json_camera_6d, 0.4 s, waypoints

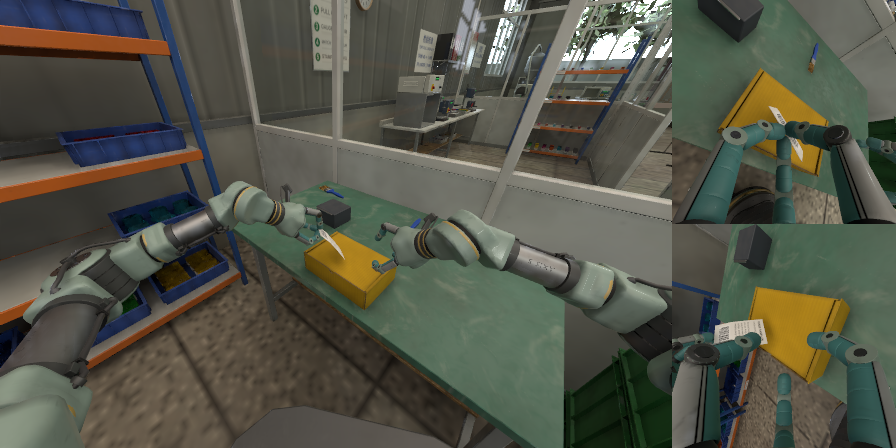R 128 73 593, -36 21 91, 33 94 -9, 61, tips 0 -38 147, 33 19 147, -33 20 146. L -56 15 664, 59 25 77, 64 -72 -26, 3, tips 0 9 143, 5 -4 141, -11 -7 142. Base. Camera 561, 0 -84 -54
{"right": {"position": [0.128, 0.073, 0.593], "rotation": [0.873, -0.265, 0.410, 0.327, 0.941, -0.087], "gripper": 0.061, "thumb": [0.000, -0.038, 0.147], "index": [0.033, 0.019, 0.147], "middle": [-0.033, 0.020, 0.146]}, "left": {"position": [-0.056, 0.015, 0.664], "rotation": [-0.490, -0.643, 0.589, 0.642, -0.723, -0.255], "gripper": 0.003, "thumb": [0.000, 0.009, 0.143], "index": [0.005, -0.004, 0.141], "middle": [-0.011, -0.007, 0.142]}, "base": [0.000, 0.000, 0.000]}

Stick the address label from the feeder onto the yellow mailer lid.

{"right": {"position": [0.128, 0.073, 0.593], "rotation": [0.873, -0.265, 0.410, 0.327, 0.941, -0.087], "gripper": 0.061, "thumb": [0.000, -0.038, 0.147], "index": [0.033, 0.019, 0.147], "middle": [-0.033, 0.019, 0.146]}, "left": {"position": [-0.028, 0.029, 0.652], "rotation": [-0.508, -0.688, 0.518, 0.645, -0.702, -0.301], "gripper": 0.022, "thumb": [0.000, 0.018, 0.147], "index": [0.015, -0.009, 0.147], "middle": [-0.018, -0.010, 0.149]}, "base": [0.000, 0.000, 0.000]}
